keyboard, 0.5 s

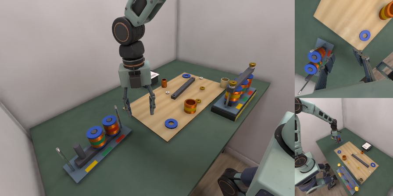R -58 340 409, -1 100 0, 100 1 7, 72. Base. Camera 1276, -5 57 82, 100 9 0

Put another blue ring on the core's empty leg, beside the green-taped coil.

> d104 f30 w34 q1
